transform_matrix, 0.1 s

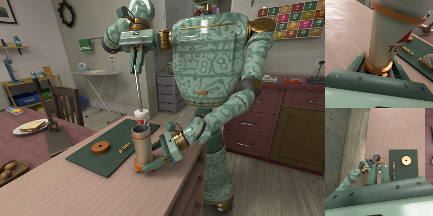R 552 -149 318, 53 8 -85, 14 -99 0, 11. L 612 -116 23, 47 -77 -42, -85 -53 1, 71. Base. Camera 960 111 379, -85 -37 -38, -38 92 -6
right matrix: 0.838 0.141 0.526 0.552 0.119 -0.990 0.076 -0.149 0.532 -0.001 -0.847 0.318; gripper: 0.011
left matrix: 0.231 -0.850 0.473 0.612 -0.353 -0.527 -0.773 -0.116 0.907 0.012 -0.422 0.023; gripper: 0.071
base: 0.000 0.000 0.000

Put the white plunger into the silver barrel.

right matrix: 0.838 0.140 0.527 0.562 0.118 -0.990 0.075 -0.145 0.532 -0.001 -0.847 0.319; gripper: 0.000
left matrix: 0.232 -0.850 0.473 0.612 -0.352 -0.527 -0.774 -0.115 0.907 0.012 -0.421 0.024; gripper: 0.061
